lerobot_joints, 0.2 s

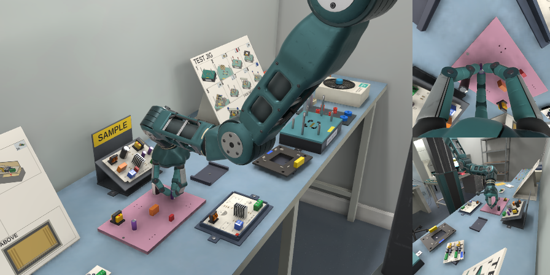R joints -3 25 62 -38 -72 -108, 546 -43 38, 0 0 -100, -46 89 0, 7, tips 0 -12 151, 11 6 152, -10 6 152. Torso joints 779. Base. Camera -229 600 692, 63 -63 -44, -71 -71 0
{"j1.pos": -2.6, "j2.pos": 24.7, "j3.pos": 62.3, "j4.pos": -37.9, "j5.pos": -72.0, "j6.pos": -107.6, "grip.pos": 5, "thumb_x.pos": 0.0, "thumb_y.pos": -11.7, "thumb_z.pos": 151.1, "index_x.pos": 10.5, "index_y.pos": 6.1, "index_z.pos": 151.7, "middle_x.pos": -9.7, "middle_y.pos": 5.6, "middle_z.pos": 151.6, "t1.pos": 778.7, "forward.pos": 0.0, "left.pos": 0.0, "turn_left.pos": 0.0}

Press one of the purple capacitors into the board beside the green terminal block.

{"j1.pos": -2.6, "j2.pos": 24.2, "j3.pos": 65.4, "j4.pos": -37.4, "j5.pos": -74.1, "j6.pos": -109.3, "grip.pos": 3, "thumb_x.pos": 0.0, "thumb_y.pos": 4.3, "thumb_z.pos": 141.8, "index_x.pos": -11.7, "index_y.pos": -6.5, "index_z.pos": 135.5, "middle_x.pos": 12.6, "middle_y.pos": -7.0, "middle_z.pos": 135.4, "t1.pos": 778.7, "forward.pos": 0.1, "left.pos": 0.0, "turn_left.pos": 0.0}
